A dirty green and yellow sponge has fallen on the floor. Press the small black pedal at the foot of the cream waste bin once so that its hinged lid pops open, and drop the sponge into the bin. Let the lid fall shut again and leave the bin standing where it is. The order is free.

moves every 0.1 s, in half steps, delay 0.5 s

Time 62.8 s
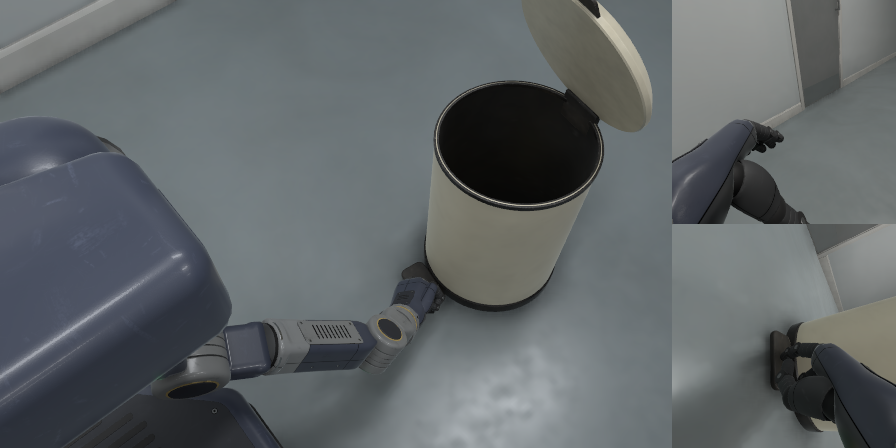C557 R522757369546588505507491599000t533578595i533604623m505540564r490537559l478537554e442667317 L352642326544581538517533407096t515512623i521394624m504394625r487393622l472396602e365667244

R452440495502500486500i496512497
R456454497501498489500i498508497
R469468500
R484484500500500497500
hold
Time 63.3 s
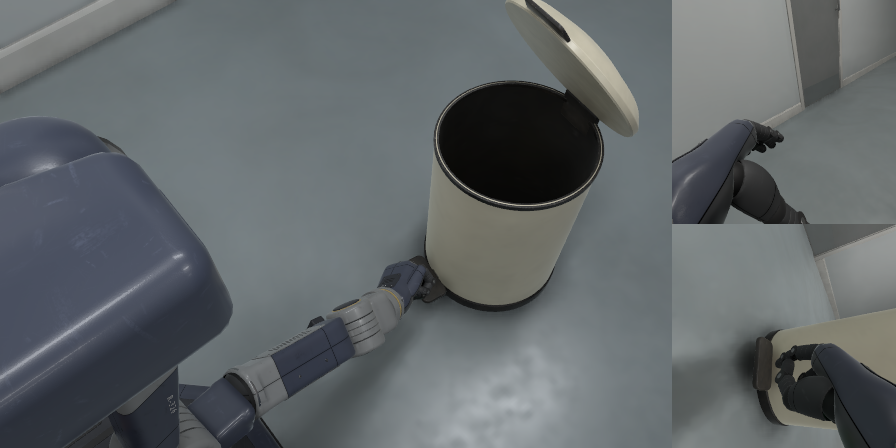C557 R517737368554584503507492599000t533578595i533596625m505540564r490537559l478537554e440664289 L353642326544581538517533407096t515512623i521394624m504394625r487393622l472396602e365667244

hold
hold
hold
hold
hold
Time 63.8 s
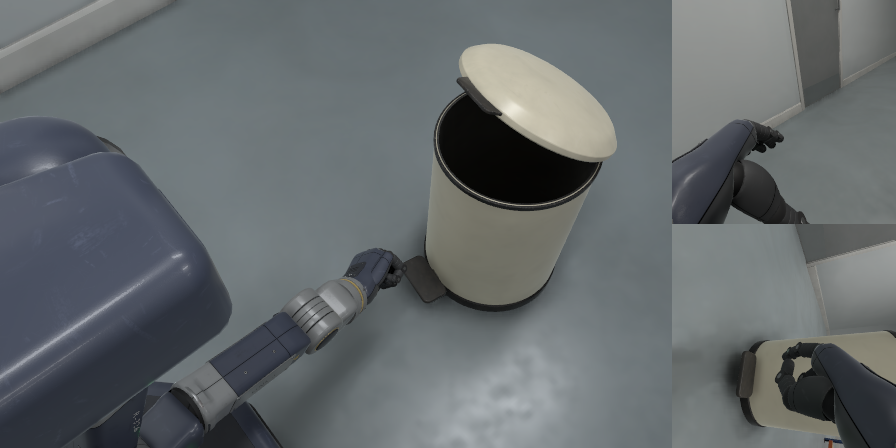C557 R507725367562579504505491599000t533578595i529610621m505540564r490537559l478537554e429661284 L352642326544581538517533407096t515512623i521394624m504394625r487393622l472396602e365667244

R502502499
hold
R500500500
hold
hold
hold
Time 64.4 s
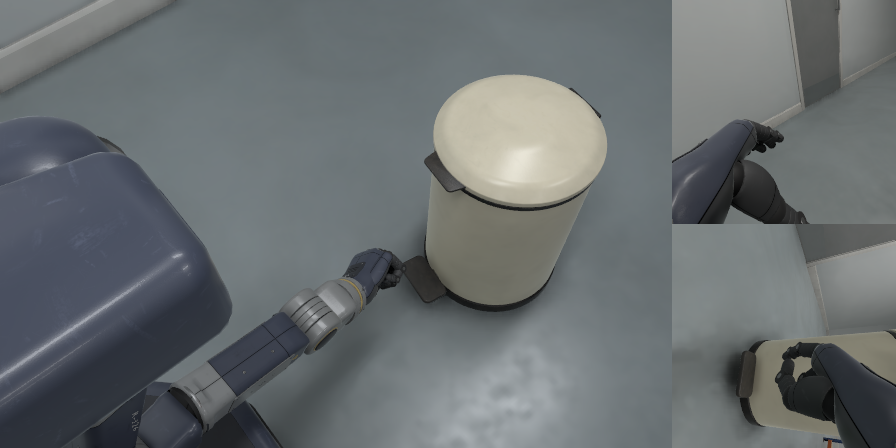C557 R507725367562579504505491599000t533578595i529610621m505540564r490537559l478537554e429661284 L352642326544581538517533407096t515512623i521394624m504394625r487393622l472396602e365667244

hold
hold
hold
hold
hold
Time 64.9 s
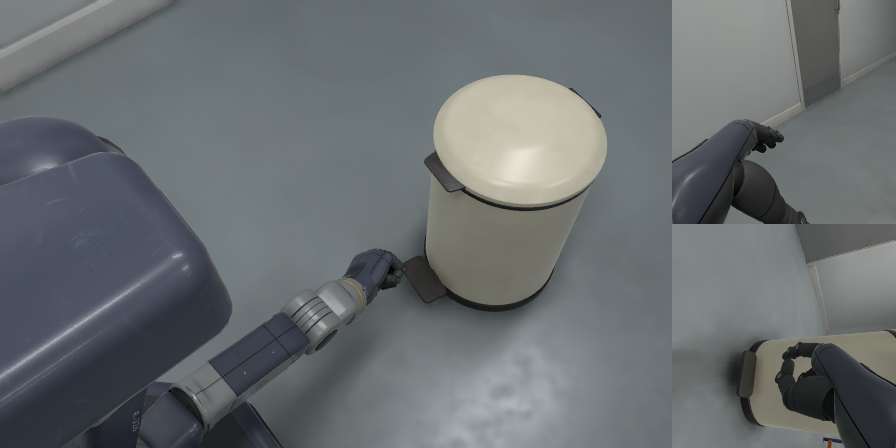C557 R507726367562579504505491599000t533578595i529610621m505540564r490537559l478537554e429661284 L352642326544581538517533407096t515512623i521394624m504394625r487393622l472396602e365667244

hold
hold
hold
hold
hold
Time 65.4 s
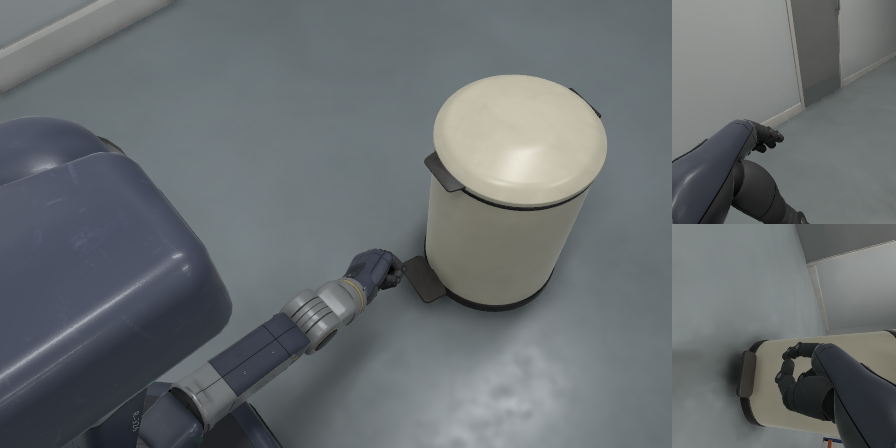C557 R507726367562579504505491599000t533578595i529610621m505540564r490537559l478537554e429661284 L352642326544581538517533407096t515512623i521394624m504394625r487393622l472396602e365667244

done
